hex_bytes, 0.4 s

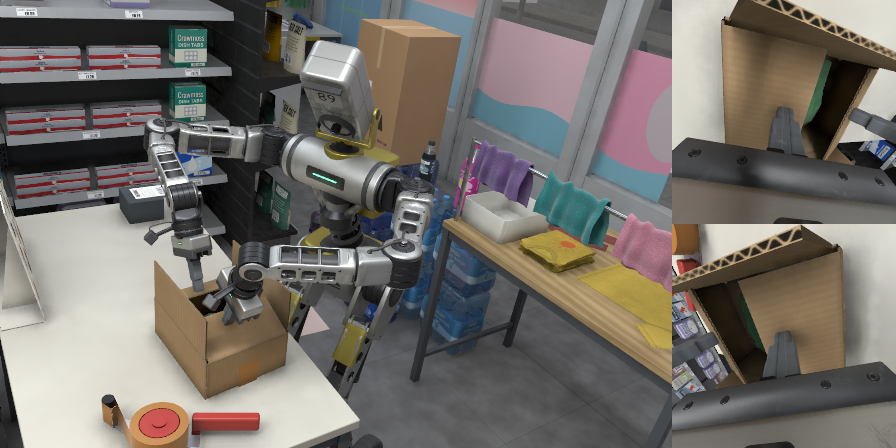R -224 814 1188, 25 92 -32, -56 40 72, 0. L -137 813 1075, -25 92 31, -56 -40 73, 0. Base. Camera 956, 5 46 89, 99 -12 0

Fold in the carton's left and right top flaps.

800800800800800800FFF800800800800800800FFF800800800
